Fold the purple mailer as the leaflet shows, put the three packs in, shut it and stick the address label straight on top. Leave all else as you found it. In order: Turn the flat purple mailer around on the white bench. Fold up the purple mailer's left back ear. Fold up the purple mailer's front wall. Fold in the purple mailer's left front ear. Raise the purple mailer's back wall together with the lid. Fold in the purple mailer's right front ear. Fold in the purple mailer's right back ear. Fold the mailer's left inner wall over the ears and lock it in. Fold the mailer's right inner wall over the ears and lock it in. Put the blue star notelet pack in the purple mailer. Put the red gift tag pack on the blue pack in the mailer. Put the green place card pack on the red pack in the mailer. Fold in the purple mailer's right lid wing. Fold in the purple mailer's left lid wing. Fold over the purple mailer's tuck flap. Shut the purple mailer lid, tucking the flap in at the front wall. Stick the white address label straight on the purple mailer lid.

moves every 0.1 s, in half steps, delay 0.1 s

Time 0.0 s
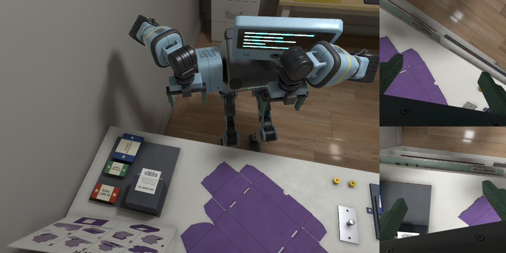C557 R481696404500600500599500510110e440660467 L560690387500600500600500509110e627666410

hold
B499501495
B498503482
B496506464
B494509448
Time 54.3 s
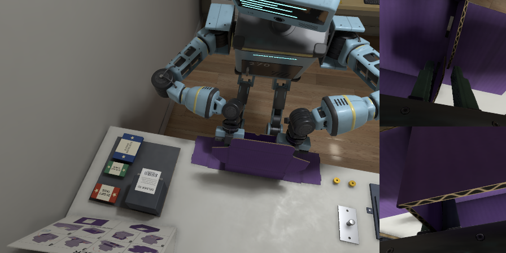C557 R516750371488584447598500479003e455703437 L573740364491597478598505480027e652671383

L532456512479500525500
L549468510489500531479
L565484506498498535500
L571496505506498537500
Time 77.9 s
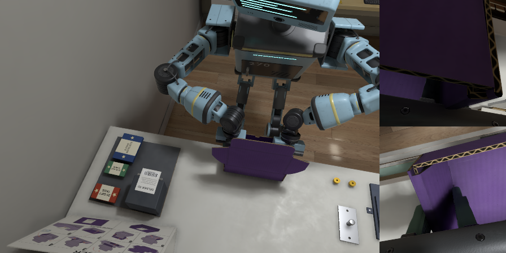C557 R520748379500600494598499478029e461690430 L570749356486581443597501478009e643663384

R495504498
R493504499500500500490
R491504500501500502490
R488504499502500504490
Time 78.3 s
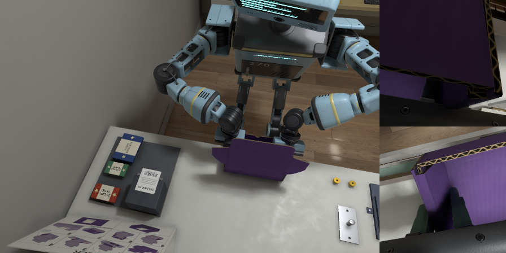C557 R519748379501600494598498478021e460691431 L570749356486581443597501477009e643663384

R488502499502498504490
R490504498502498504490
R493504499502500504491
R493504499502500504492
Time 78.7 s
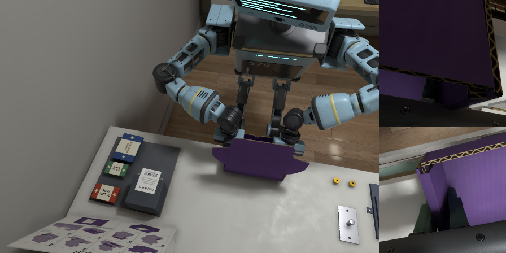C557 R519748379501600494598497478016e459691431 L570749356486581443597501477009e643663384

R492504498503500505492
R494504497503500505493
hold
R495504498
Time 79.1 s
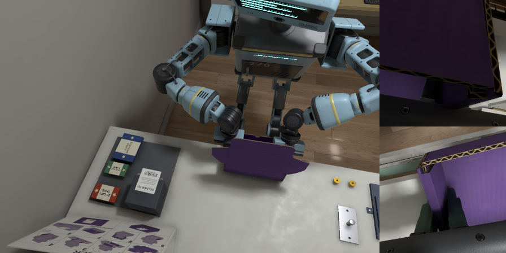C557 R518748379501600494598498478014e459691431 L570749356486581443597501477009e643663384

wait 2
R496502497502500504510
R497502495499500503505
R501500490490500503500
R499500485482500505500
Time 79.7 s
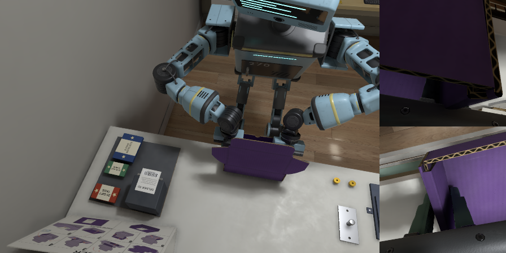C557 R518748379500600494598499478023e459691431 L570749356486581443597501477009e643663384

R496500480474500507500
R494498476468500508500
R495498473465500507500
R495498473465500507500
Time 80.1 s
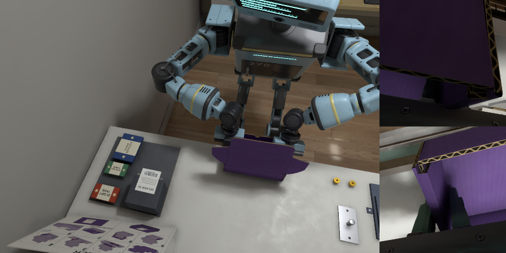C557 R517748376495597476598500478019e457690433 L570749356486581443597501477009e643663384

R495500473465500507500
R495500473465500507500
R497500477472500506500
R497502481478500505500
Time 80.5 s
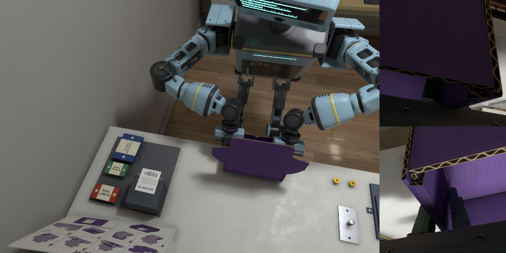C557 R516747370489587452598500478019e456691435 L570749356486581443597501477009e643663384

R498502488488500502500
hold
hold
R501502497500500500481
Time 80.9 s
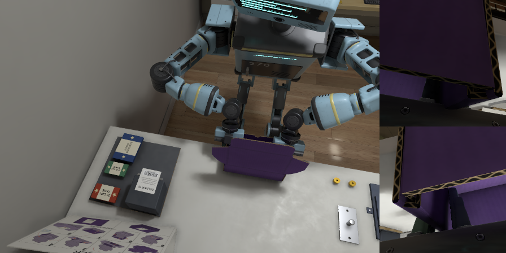C557 R515747368488581442598500478019e455693435 L570749356486581443597501477009e643663384

R498504496
hold
hold
hold
